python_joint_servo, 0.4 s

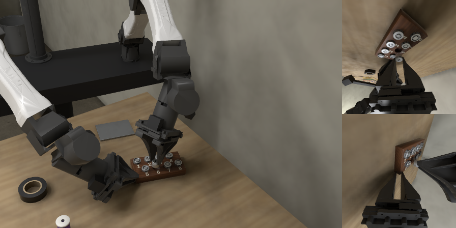R joints 27 65 62 4 60 58, 563 95 822, 35 75 -57, 11 57 81, 13. L joints 12 45 72 41 67 -44, 559 160 852, 27 -45 -85, 86 50 1, 18. Camera 1079 -138 1444, -68 42 -60, 47 88 8
right.servo_j([0.480, 1.134, 1.079, 0.075, 1.044, 1.015])
right.gripper.move(0.013)
left.servo_j([0.201, 0.791, 1.248, 0.712, 1.175, -0.765])
left.gripper.move(0.018)

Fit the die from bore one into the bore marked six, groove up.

right.gripper.move(0.012)
left.servo_j([0.192, 0.796, 1.291, 0.675, 1.175, -0.769])
left.gripper.move(0.013)
